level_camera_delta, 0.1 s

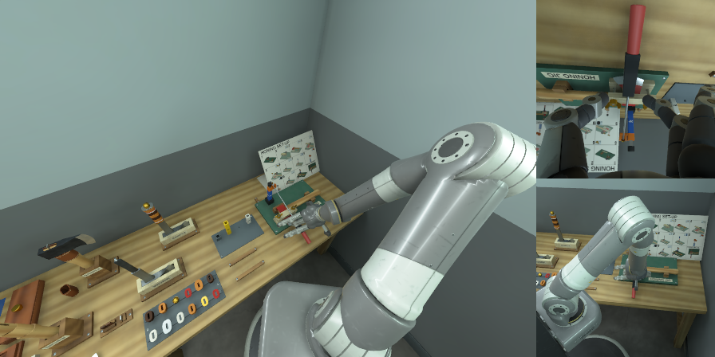R 166 792 469, -31 86 41, -82 -2 -57, 58, tips 0 -41 176, 30 120 161, 0 40 178, -30 125 157. Base. Camera 917, 0 73 68, 100 0 0

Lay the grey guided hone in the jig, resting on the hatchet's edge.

R523482490500500500502t500499500i500503497m500501500r500500500 B500500500
